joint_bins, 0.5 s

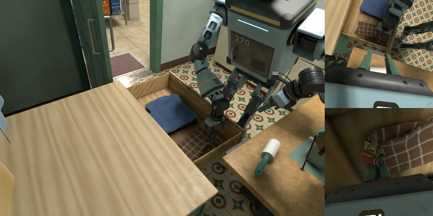R joints 83 -11 -117 59 64 -59 2, 413 89 43, 13 -1 -99, 99 -8 13, 8. L joints 80 73 -51 115 106 -82 -49, 425 299 411, 2 -47 -88, -100 -3 -1, 37. Torso joints 439. Base. Camera 1168 518 974, -49 -55 -68, -77 63 4

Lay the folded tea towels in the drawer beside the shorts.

130 129 130 132 130 126 127 154 128 128 128 128 128 128 128 87 128 128 128 128
